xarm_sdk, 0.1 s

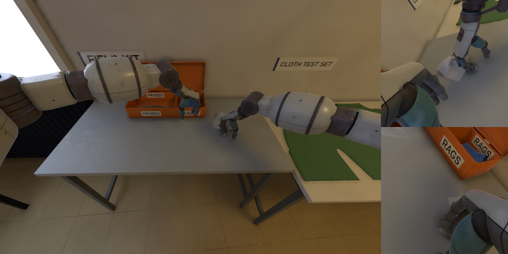R 739 -225 849, -20 -12 -97, 82 52 -23, 50, tips 21 23 153, 30 93 154, 6 93 155. L 758 9 983, -6 8 -100, -62 78 10, 58, tips 21 -19 153, 30 -97 155, 6 -97 155. Base. Head 0 45. Camera 196 0 1447, 71 0 -71, 0 -100 0
right.set_servo_cartesian([739.2, -224.8, 849.1, -166.5, -0.3, 122.5])
right.set_gripper_position(355)
right.move_thumb(21.2, 23.2, 153.3)
right.move_index(30.2, 93.4, 154.2)
right.move_middle(5.7, 93.2, 154.6)
left.set_servo_cartesian([757.8, 9.4, 982.9, 174.3, 0.0, -141.5])
left.set_gripper_position(413)
left.move_thumb(21.2, -19.0, 153.1)
left.move_index(30.0, -96.9, 154.8)
left.move_middle(5.7, -97.5, 154.6)
base.move(0.0, 0.0, 0.0)
head.move(0.1, 45.1)

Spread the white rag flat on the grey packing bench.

right.set_servo_cartesian([738.2, -224.8, 849.1, -166.4, -0.3, 122.5])
right.set_gripper_position(374)
right.move_thumb(21.4, 22.7, 153.3)
right.move_index(30.2, 94.4, 154.2)
right.move_middle(5.7, 96.2, 154.6)
left.set_servo_cartesian([759.8, 4.4, 978.9, 174.3, 0.0, -142.0])
left.set_gripper_position(422)
left.move_thumb(21.4, -18.5, 153.1)
left.move_index(30.0, -97.9, 154.8)
left.move_middle(5.8, -98.1, 154.6)
base.move(0.0, 0.2, 0.0)
